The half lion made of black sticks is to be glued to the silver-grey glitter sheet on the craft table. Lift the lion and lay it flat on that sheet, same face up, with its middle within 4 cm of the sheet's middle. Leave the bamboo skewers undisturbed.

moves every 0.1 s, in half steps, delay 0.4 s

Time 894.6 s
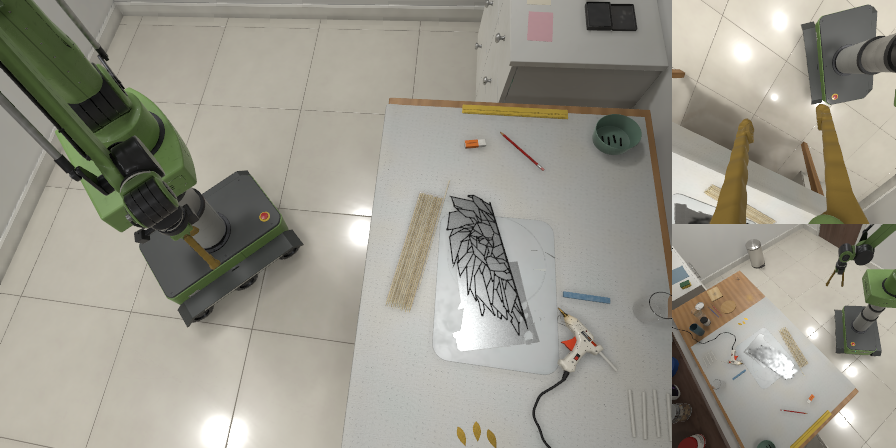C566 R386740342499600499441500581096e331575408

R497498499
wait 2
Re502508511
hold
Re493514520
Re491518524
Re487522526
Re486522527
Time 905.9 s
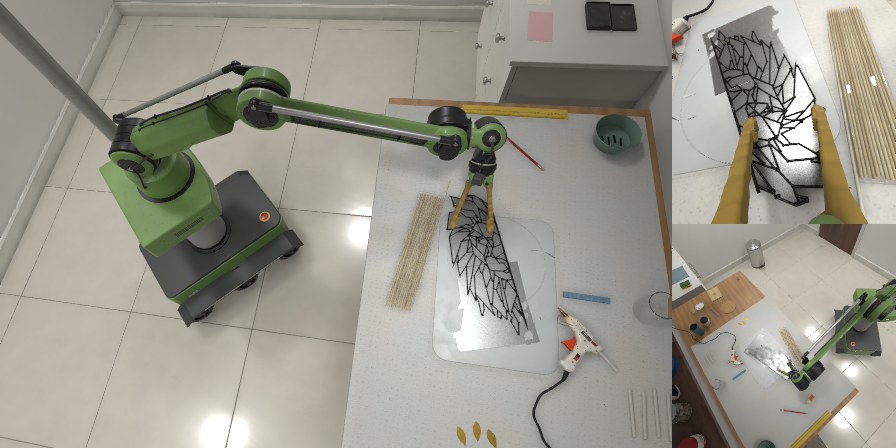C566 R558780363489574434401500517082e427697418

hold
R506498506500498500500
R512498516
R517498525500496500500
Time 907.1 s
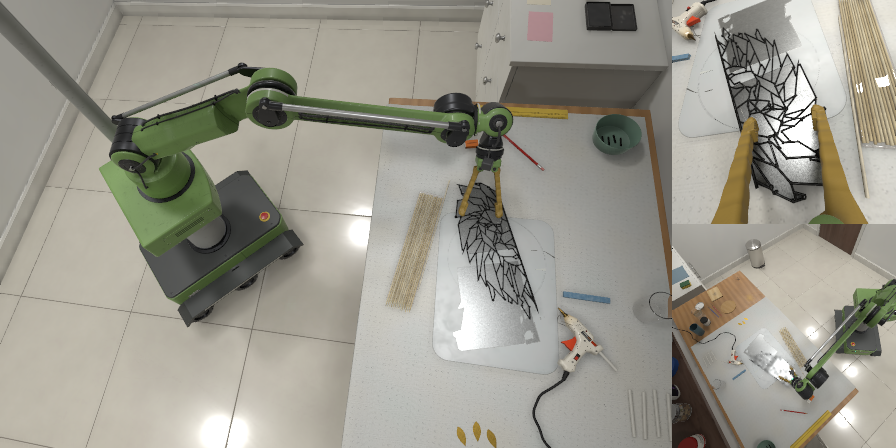C566 R568779376494574433400499509082e431704424

R523498531502474499500
R515498517502470499500
R512498505499466498500
R508498493499466498500
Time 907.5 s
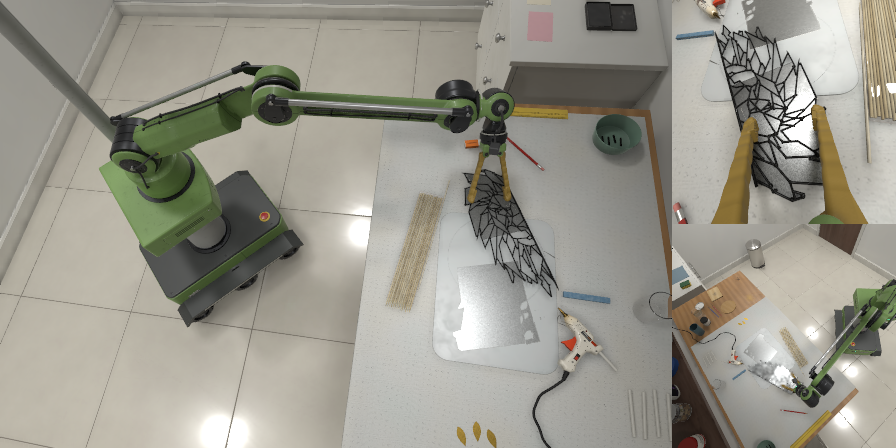C566 R575780385501574433400499497082e432706428

R504498486502466499500
R502498483502468499500
R503496482502468499500
R506498478502468499500
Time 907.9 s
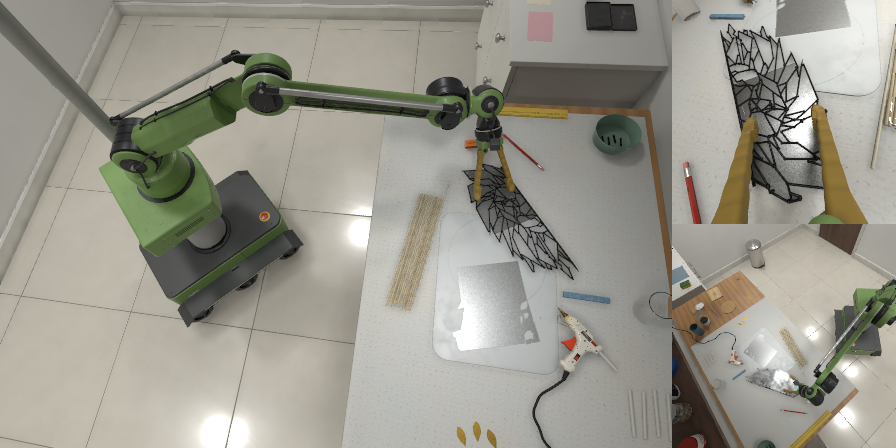C566 R578780388517574435403500474082e428698430

R505498476502470499500
R504498479500472500500
R504498479500476500500
R504498484502482499500
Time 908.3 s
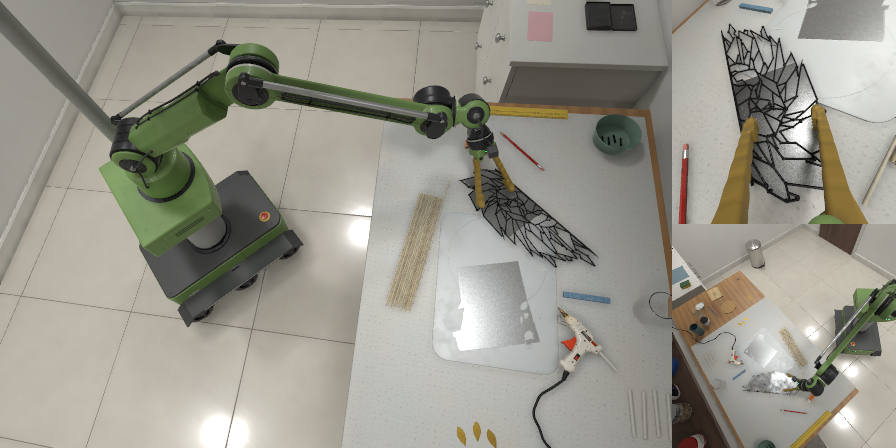C566 R579780385532574441412500452082e422687427

R503498489502486499500
R502498492500490500500
R501498495500494500500
R501498497
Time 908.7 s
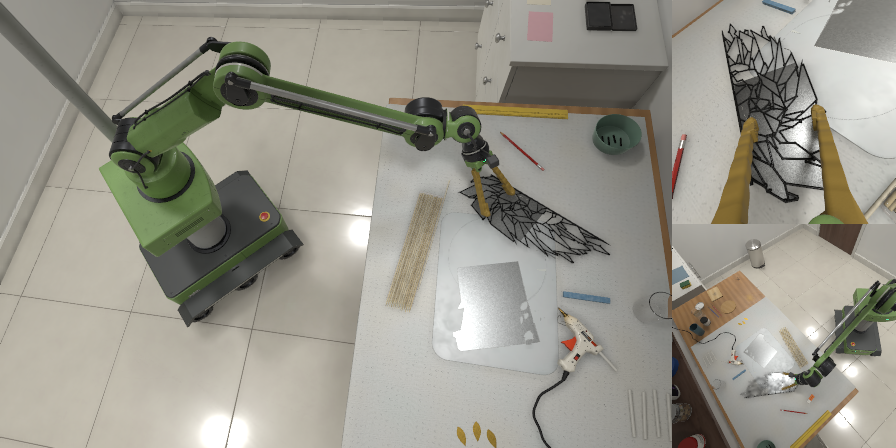C566 R580780380543574449423500436082e418681422

hold
hold
hold
R499490498
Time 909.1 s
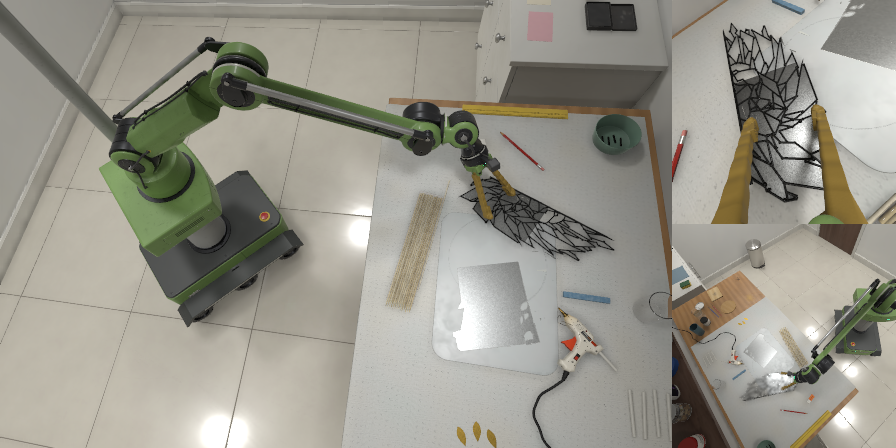C566 R581780379546575452428500431082e417680421

R497482499
R491478496498498497500
R487478494496498493500
R505476485495496491500
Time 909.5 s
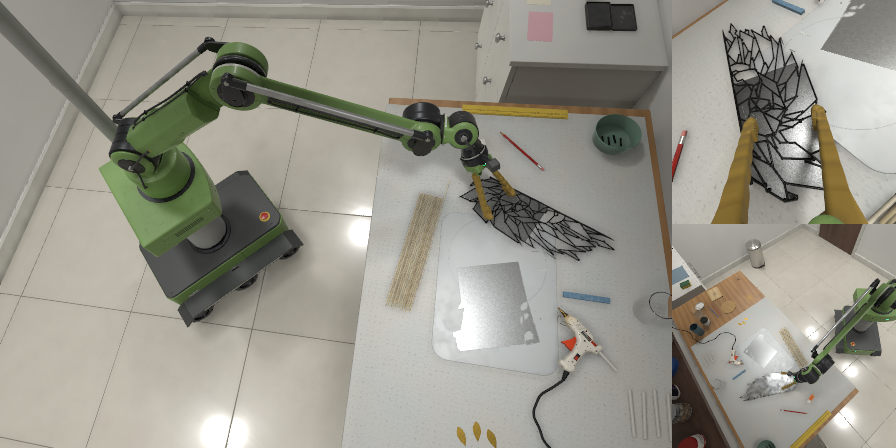C566 R581779379546575452428500431082e417680420

R531478477492496491500
R549484469492496491500
R560486467492494491500
R569490464491494489500
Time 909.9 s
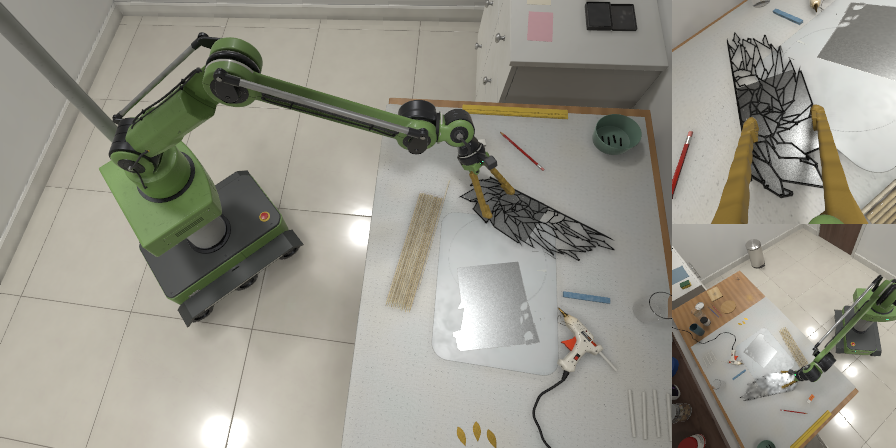C566 R580775378549572451429501430082e415676421

R574494464490494487500
R576496463490494487500
R577498462491496489500
R573502466491496489500
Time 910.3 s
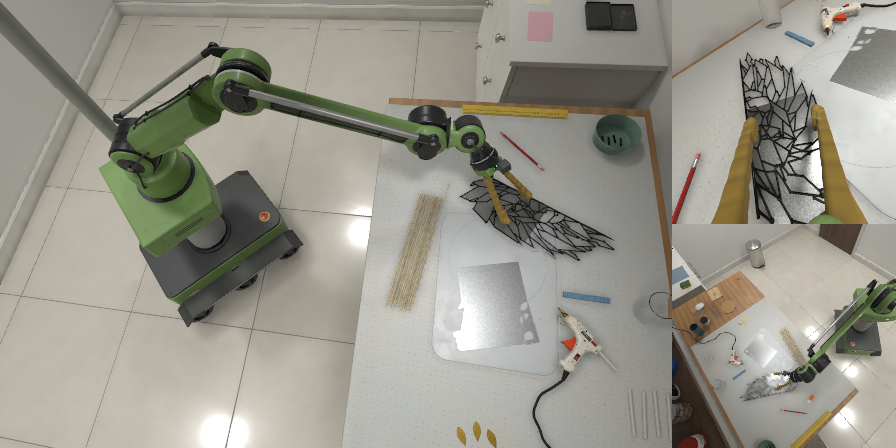C566 R591772372555566449431501427082e419682418

R569504471490494487500
R559504477490494487500
R549506481490494487500
R536506486490494487500
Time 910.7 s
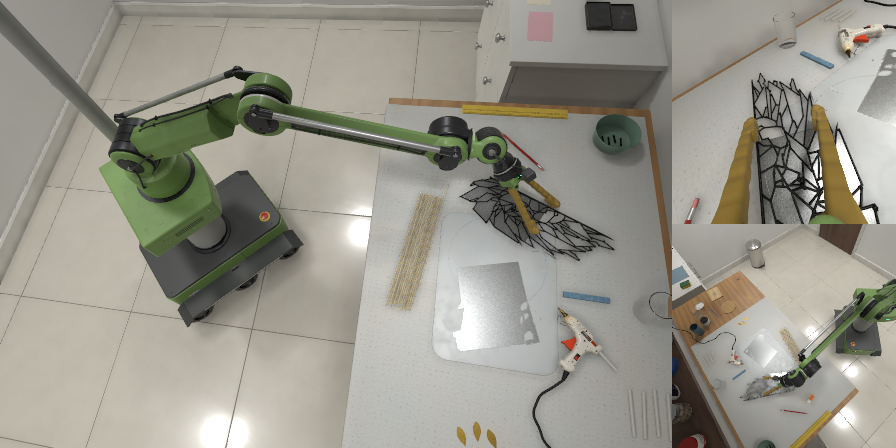C566 R608772364561559447434501425082e428698415

R526508489490494487500
R515504494492494491500
R509504495494496494500
R503500498497498495500
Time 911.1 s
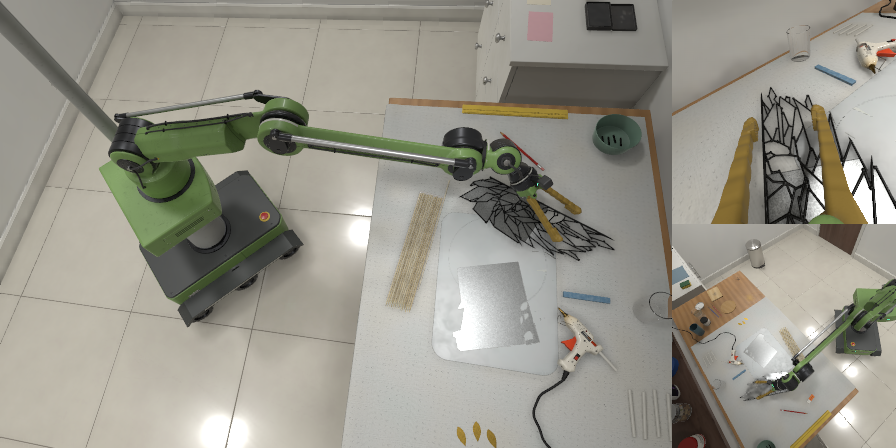C566 R621773359567550445437500422082e435718413

hold
hold
hold
hold
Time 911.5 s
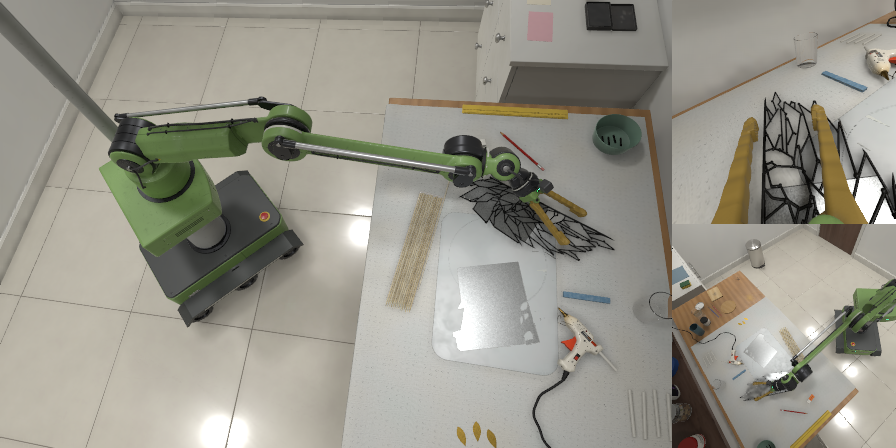C566 R624775358572543445440500420082e436724412

R499500503
R499502505
R498504504
R497506499
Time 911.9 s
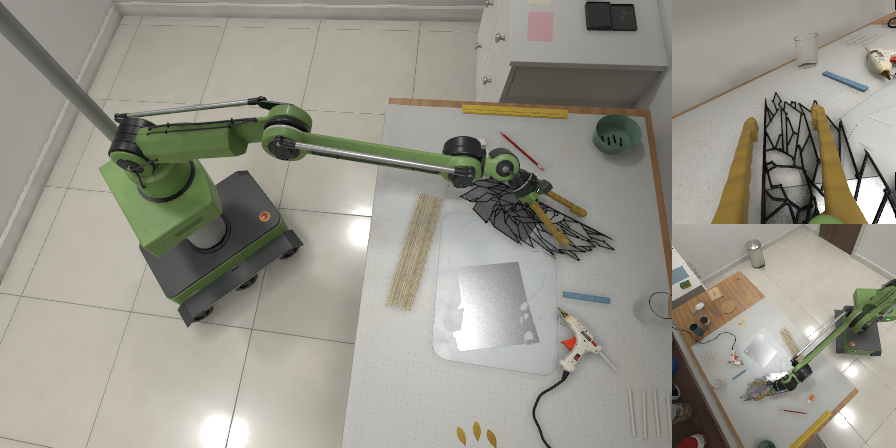C566 R624775358572542445440500420082e436724412

R499508498
R499508498
R497508499
R498508501
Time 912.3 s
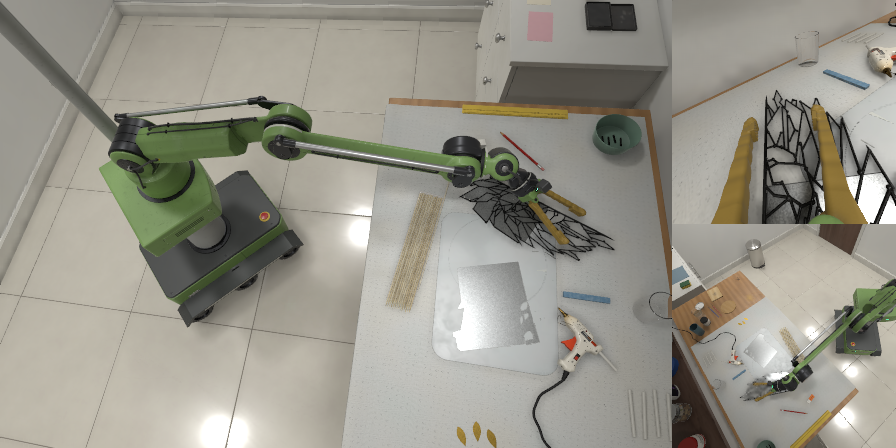C566 R624776359572542445440500420082e436724412

R500506500
R499504498
R497502499
R497504499
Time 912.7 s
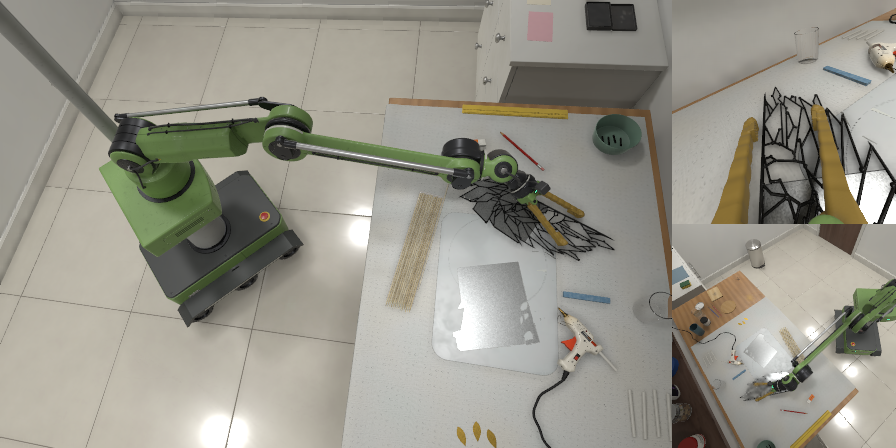C566 R624779359572542445440500420082e436725412

R499504498
R497498499
hold
hold
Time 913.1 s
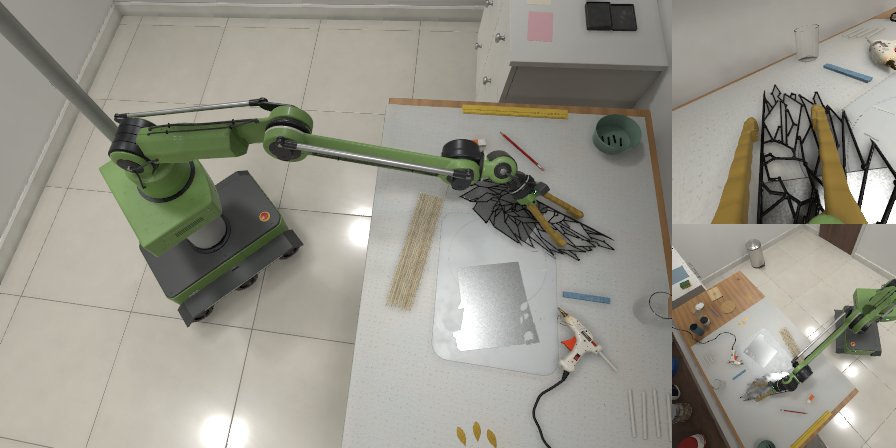C566 R624780359572542445440500420082e436725412

hold
hold
hold
hold
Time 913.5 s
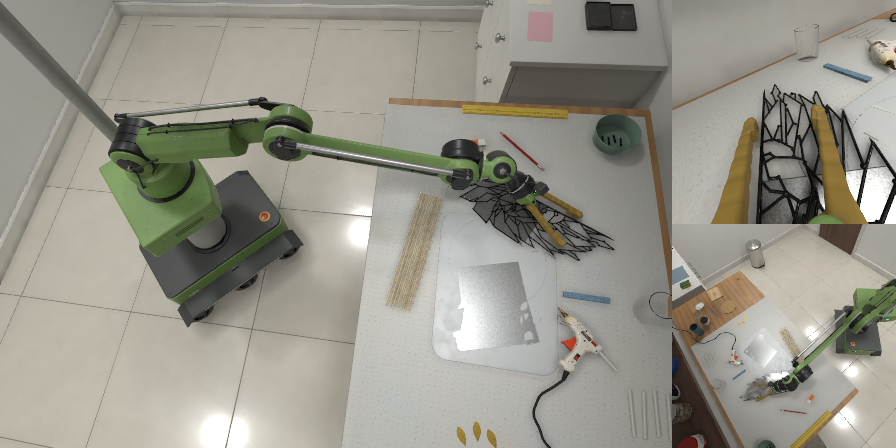C566 R624780359572542445440500420082e436725412

R501498497500500500489
hold
hold
hold
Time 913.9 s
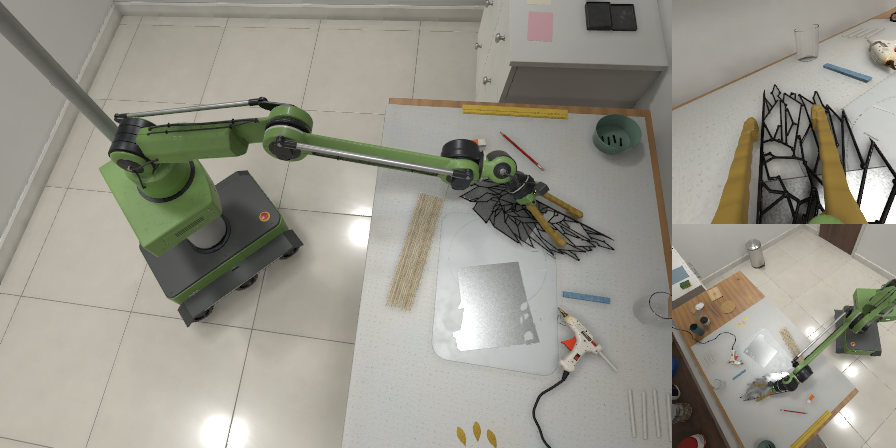C566 R624780359572542445440500420082e436725412

hold
hold
R500498500502498499490
hold
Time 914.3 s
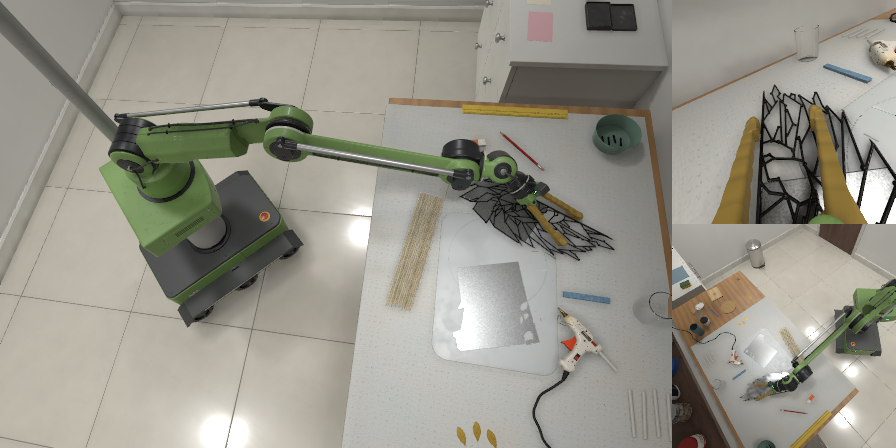C566 R624780359572542445440500420075e436725412

hold
R499498498500500500500
hold
hold
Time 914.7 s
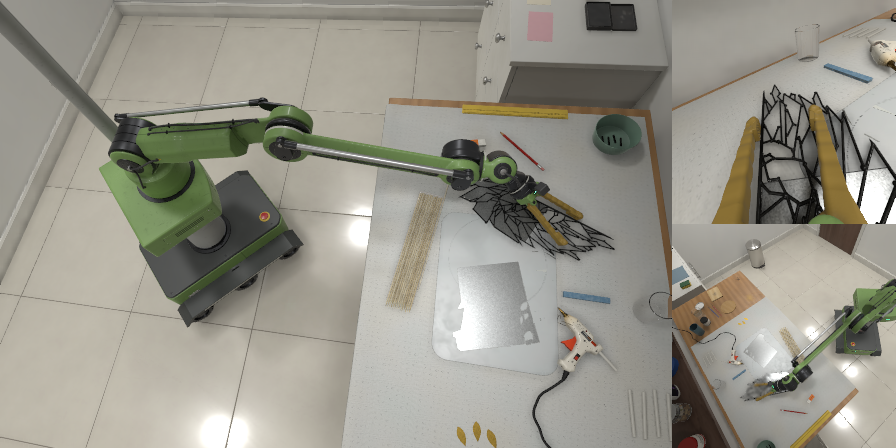C566 R624780359573543446440500420075e436725412

R499486498497500495500
R497472499495500491500
R495452503490500487500
R492436502486502480500
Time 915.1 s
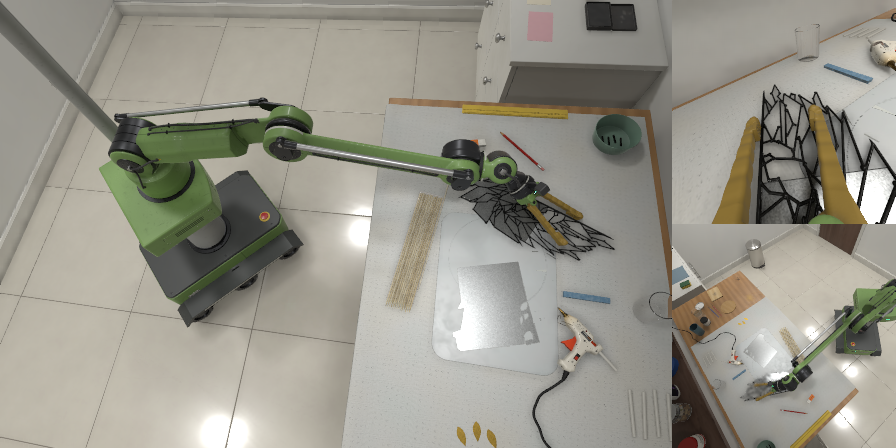C566 R624780359572543446440500420074e436725412

R489424504483502475500
R484416509480500474500
R479412515479500473500
R475414517478502471500
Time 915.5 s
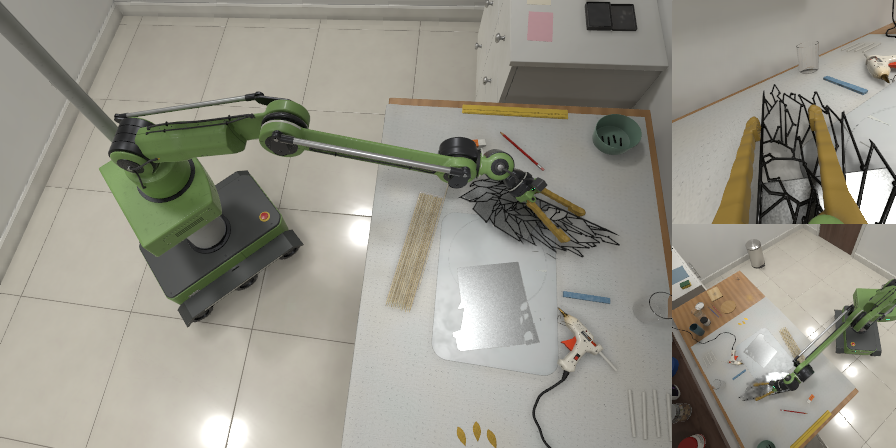C566 R623770359576531443440500420074e434717413

R471418517478502471500
R465420520478500471500
R460420523480500470500
R460424526480500470500
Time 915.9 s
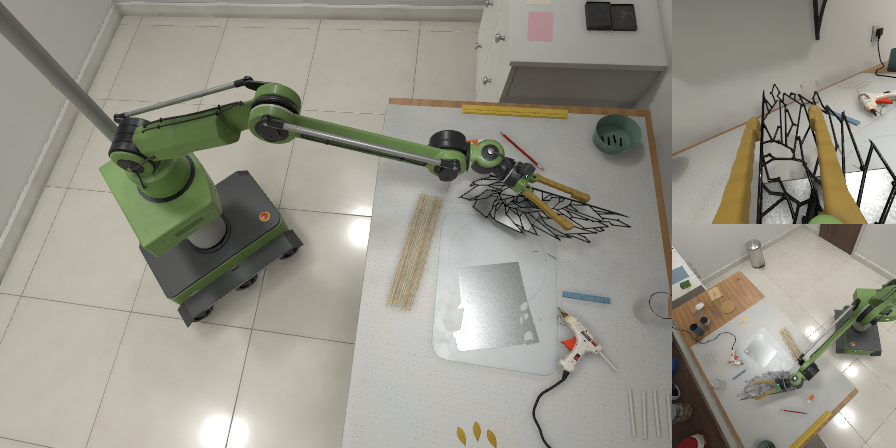C566 R620755362580510440440500420074e431708415

R455428531478502471500
R450432534478502471500
R450434536478500471500
R447436536479500473500
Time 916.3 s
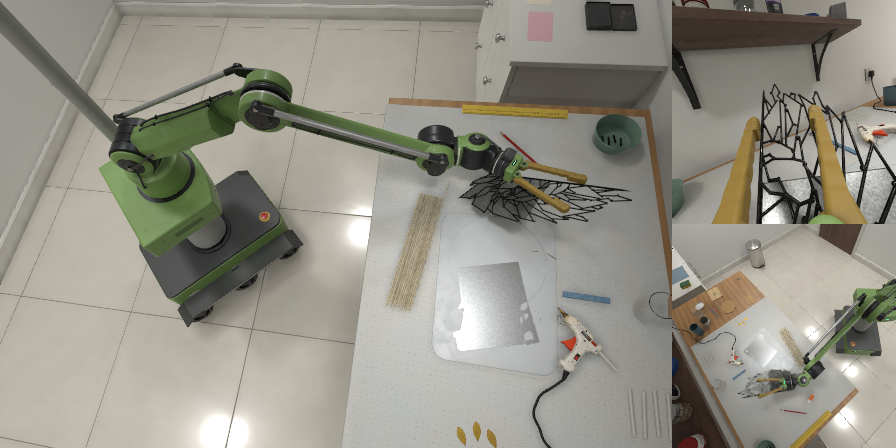C566 R613738367579484441440500420074e428698418

R451442531483500475500
R460448523486502480500
R479458512491502489500
R492468502497500495500
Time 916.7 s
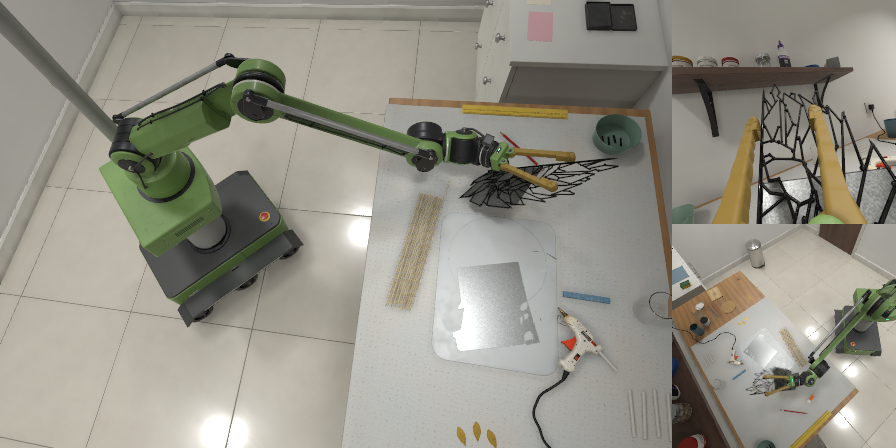C566 R601722377572457446440500420074e424691421

R498478497
R499486498
hold
hold
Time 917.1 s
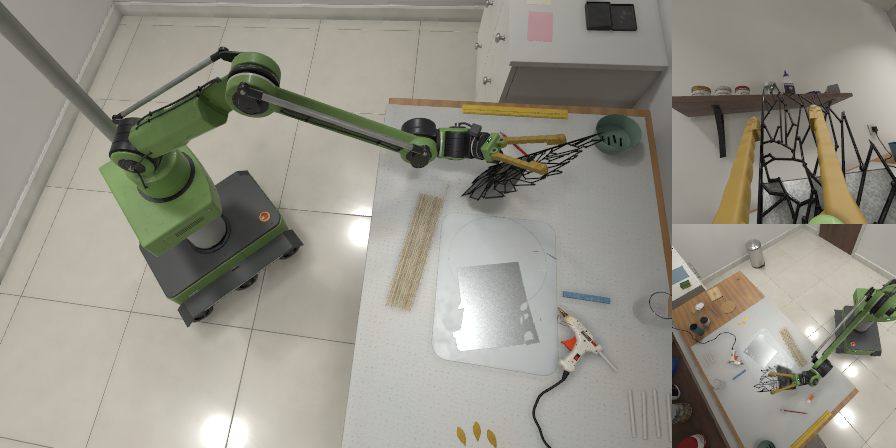C566 R596713380568447449440500420074e423688421

hold
R493498488500506500500
R489496477500512500500
R484496465500518500500
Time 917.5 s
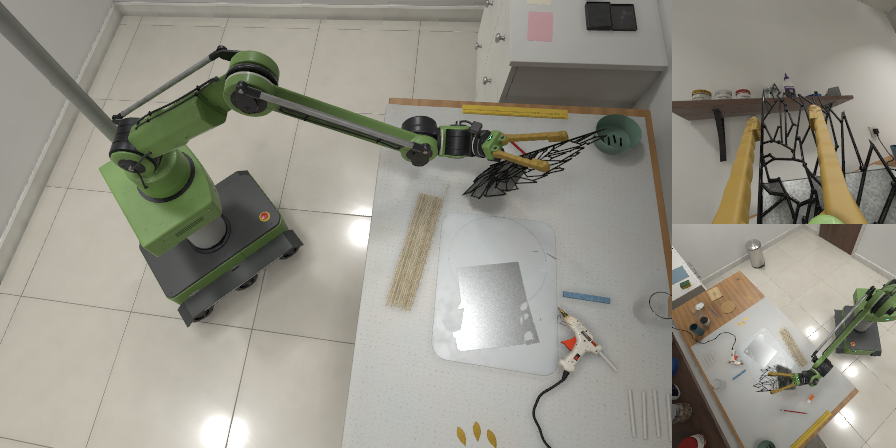C566 R596711380568447449440500420074e422687421

R478494455500524500500
R472494444500526500500
R469494435502524499500
R466496427502524499500
